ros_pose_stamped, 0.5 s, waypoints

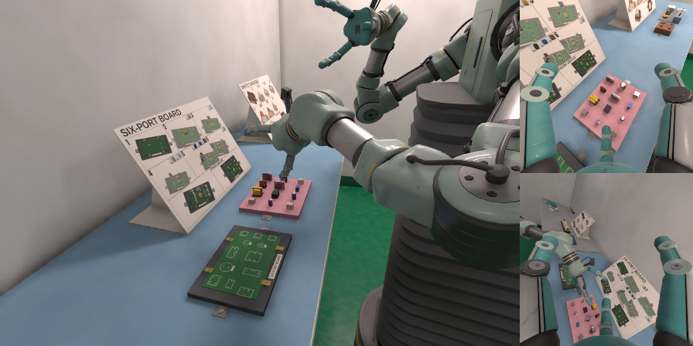R 403 99 438, 43 90 -7, 90 -43 -6, 142, tips 0 -82 147, 71 41 147, -71 41 147. L 510 217 186, 59 -63 -50, -48 -78 40, 142, tips 0 82 147, 71 -41 147, -71 -41 147. Base. Camera 242 839 420, 42 -80 -42, -90 -44 -6
right_pose: {position: {x: 0.4034, y: 0.0992, z: 0.4383}, orientation: {x: -0.631, y: -0.371, z: -0.565, w: 0.381}}
right_gripper: {position: 0.1421}
right_thumb: {thumb_x: 0.0000, thumb_y: -0.0818, thumb_z: 0.1467}
right_index: {index_x: 0.0707, index_y: 0.0408, index_z: 0.1467}
right_middle: {middle_x: -0.0707, middle_y: 0.0408, middle_z: 0.1467}
left_pose: {position: {x: 0.5100, y: 0.2175, z: 0.1860}, orientation: {x: 0.855, y: -0.142, z: 0.398, w: 0.302}}
left_gripper: {position: 0.1421}
left_thumb: {thumb_x: 0.0000, thumb_y: 0.0820, thumb_z: 0.1466}
left_index: {index_x: 0.0711, index_y: -0.0410, index_z: 0.1465}
left_middle: {middle_x: -0.0711, middle_y: -0.0411, middle_z: 0.1465}
base: {forward: 0.0000, left: 0.0000, turn_left: 0.000}

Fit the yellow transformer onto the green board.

right_pose: {position: {x: 0.4033, y: 0.0994, z: 0.4386}, orientation: {x: -0.631, y: -0.371, z: -0.564, w: 0.381}}
left_pose: {position: {x: 0.5008, y: 0.2156, z: 0.1386}, orientation: {x: 0.875, y: -0.140, z: 0.362, w: 0.288}}
base: {forward: 0.0000, left: -0.0001, turn_left: 0.000}
